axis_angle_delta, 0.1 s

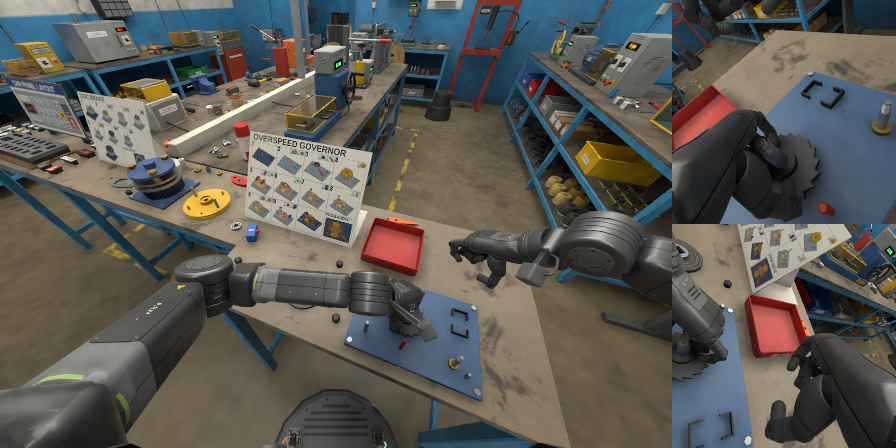R 355 -300 143, 0 0 -100, 87 50 0, 25, tips 17 19 107, 16 74 107, 6 44 74, -10 40 66, -22 39 59. L 296 -176 25, -15 -16 -98, -69 72 -1, 28, tips 15 -17 107, 16 -76 108, 6 -44 66, -10 -42 59, -22 -41 53. Base. Head 0 45. Camera 73 -3 577, 71 0 -71, 0 -100 0

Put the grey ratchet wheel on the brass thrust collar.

right gripper: 2.6; thumb: 0.0 0.0 0.0; middle: 0.0 0.0 -0.1; ring: 0.0 0.0 0.0; little: 0.0 0.0 -0.1
left position: 0.0 0.0 0.9; rotation: 0.80 -0.57 -0.16 0.2; gripper: 3.0; thumb: 0.0 0.2 0.0; index: 0.0 -0.1 0.0; middle: 0.0 0.0 0.9; ring: 0.0 0.1 0.5; little: 0.0 0.1 0.3
base: 0.0 0.0 0.0
